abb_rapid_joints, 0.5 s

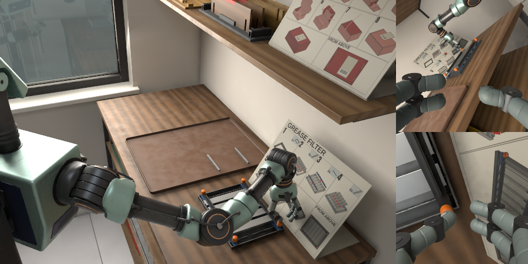R joints 30 58 67 41 -101 37, 466 -681 62, 2 -18 -98, 50 -85 17, 15, tips 0 -15 144, 12 17 146, -12 17 146. L joints -12 14 122 100 -80 -32, 354 48 113, 5 -100 -1, -63 -2 -78, 33, tips 0 26 129, 12 -24 130, -12 -24 130. Torso joints 663. Base. Camera -498 -715 974, 79 29 -53, 36 -93 2
T_ROB_R: MoveAbsJ [29.9,58.5,66.9,40.9,-101.4,37.1], vmax, fine, tool0;
T_ROB_R: g_MoveTo 15.1;
T_ROB_R: Set_thumb [0.0,-15.0,143.8];
T_ROB_R: Set_index [11.5,17.3,146.2];
T_ROB_R: Set_middle [-11.5,17.0,146.2];
T_ROB_L: MoveAbsJ [-12.0,14.0,121.8,100.2,-80.0,-31.9], vmax, fine, tool0;
T_ROB_L: g_MoveTo 32.6;
T_ROB_L: Set_thumb [0.0,25.6,129.1];
T_ROB_L: Set_index [11.5,-24.1,130.5];
T_ROB_L: Set_middle [-11.5,-24.1,130.4];
Set_torso [663.3];
Set_base [0.0,0.0,0.0];

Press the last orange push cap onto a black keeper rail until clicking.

T_ROB_R: MoveAbsJ [29.0,58.3,66.7,41.0,-100.4,37.3], vmax, fine, tool0;
T_ROB_R: g_MoveTo 24.9;
T_ROB_R: Set_thumb [0.0,-24.5,147.3];
T_ROB_R: Set_index [11.5,17.7,146.5];
T_ROB_R: Set_middle [-11.5,16.9,146.2];
T_ROB_L: MoveAbsJ [-11.8,13.6,121.8,99.8,-80.3,-31.6], vmax, fine, tool0;
T_ROB_L: g_MoveTo 32.8;
T_ROB_L: Set_thumb [0.0,25.7,129.0];
T_ROB_L: Set_index [11.5,-24.2,130.5];
T_ROB_L: Set_middle [-11.5,-24.2,130.4];
Set_base [0.2,0.0,0.0];
